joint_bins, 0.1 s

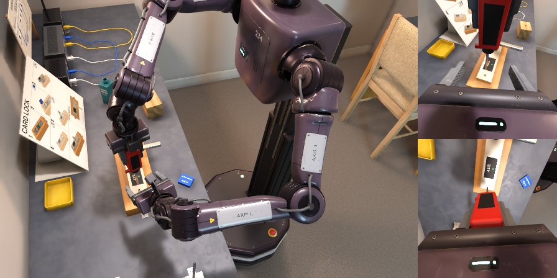R joints 104 -13 -118 56 -71 28 58, 539 86 268, 0 0 -100, -98 -22 0, 42. L joints 25 44 -27 83 -67 17 -159, 525 147 207, 19 -86 -47, -98 -22 1, 89. Torso joints 859. Base. Camera 579 703 1066, -27 -58 -77, -93 36 5

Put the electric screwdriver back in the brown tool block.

128 128 128 128 128 128 128 74 128 128 128 128 128 128 128 207 128 128 128 128
